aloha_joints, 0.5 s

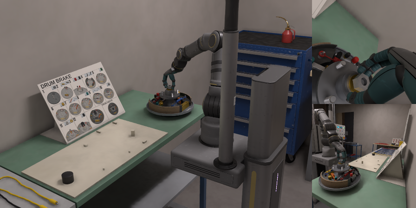R joints 82 19 50 107 -5 27 -19, 460 -245 1001, -3 0 -100, 97 -26 -3, 35, tips 13 15 105, 20 63 105, 6 63 106. Torso joints 548. Base. Camera -596 1320 1689, 55 -74 -38, -81 -58 -3
[1.425, 0.331, 0.881, 1.866, -0.083, 0.473, -0.329, 0.44, 0.013, 0.015, 0.105, 0.020, 0.063, 0.105, 0.006, 0.063, 0.106, 0.548, 0.000, 0.000, 0.000]

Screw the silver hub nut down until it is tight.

[1.401, 0.941, 1.140, 1.244, -0.186, 1.303, -1.431, 0.44, 0.013, 0.014, 0.105, 0.020, 0.063, 0.105, 0.006, 0.064, 0.106, 0.548, 0.000, 0.000, 0.000]
